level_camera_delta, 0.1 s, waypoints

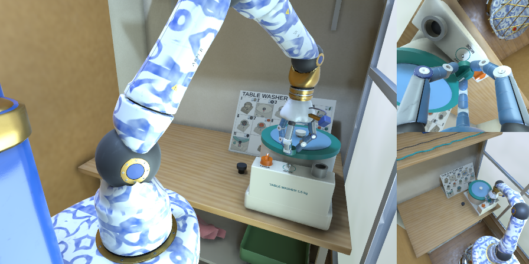R 270 331 661, 0 100 3, -99 0 12, 26, tips 0 -17 144, 19 11 145, -20 12 145. Base. Camera 569, 0 39 92, 100 0 0

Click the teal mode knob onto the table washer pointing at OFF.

R503509498498498500507t500535474i455474456m543475458 B500500500
